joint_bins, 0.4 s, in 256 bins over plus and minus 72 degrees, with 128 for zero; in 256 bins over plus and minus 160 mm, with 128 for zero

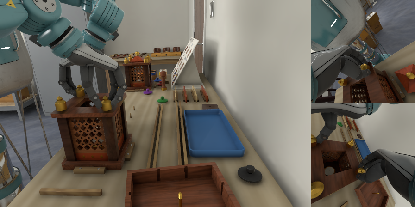R joints 48 32 -68 112 35 -67 35, 428 -52 1001, 0 1 -100, 80 61 0, 17, tips 15 31 124, 24 62 125, 6 63 125. L joints 76 18 -98 88 111 -85 -107, 318 61 998, 0 0 -100, 99 12 -1, 16, tips 17 -31 124, 24 -62 125, 6 -63 125. Torso joints 451. Base. Camera 590 -494 1153, -9 94 -34, 100 8 -5

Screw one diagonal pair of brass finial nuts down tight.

123 123 130 131 113 114 148 6 128 128 128 128 128 128 128 128 128 128 121 127 124 125 118 115 4 127 128 128 128 128 128 128 128 128 128 128 128 128
